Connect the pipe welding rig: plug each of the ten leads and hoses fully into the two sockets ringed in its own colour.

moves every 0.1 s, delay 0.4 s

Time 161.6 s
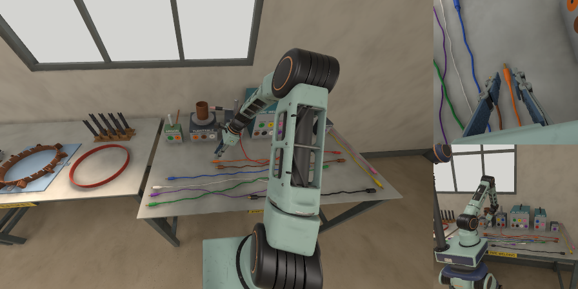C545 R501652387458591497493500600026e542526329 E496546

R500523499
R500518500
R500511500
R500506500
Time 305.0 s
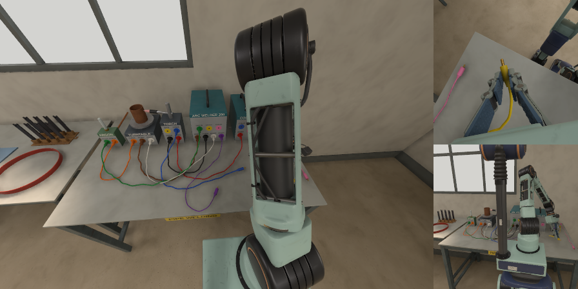C545 R579637342533590473436500423014e518512312 E496546

R447496496500472501500
R447497496500471501500
R449497496499472501500
R447496497499472501500
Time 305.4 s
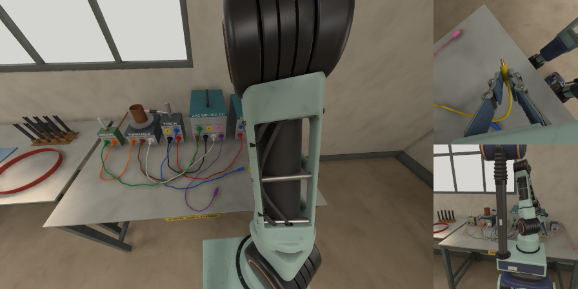C545 R554635340542590491479500402014e512503291 E496546

R447496497499472501500
R447497496500472500500
R448497497500472500500
R446496497499471501500
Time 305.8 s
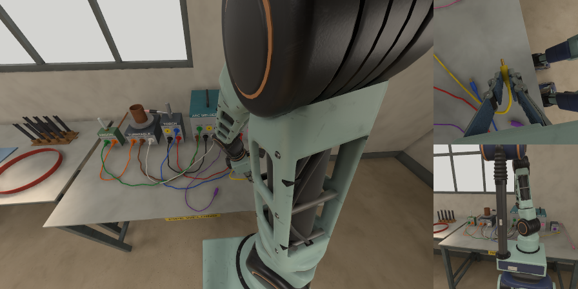C545 R533634339542590508517500401014e514501282 E496546

R447496497499472501500
R448497498499472501500
R452498502499473501500
R461498514500476501500
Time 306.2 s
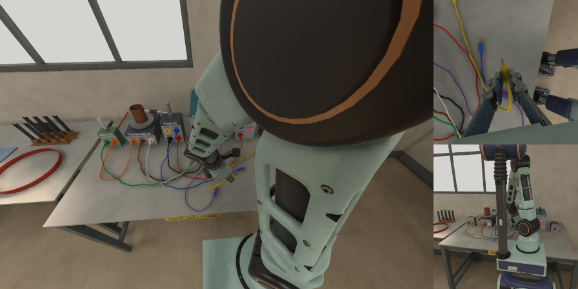C545 R507632337535590526561500421014e514499275 E496546

R474498528500480501500
R490499543500484501500
R501499556500486501500
R507500561500489501500
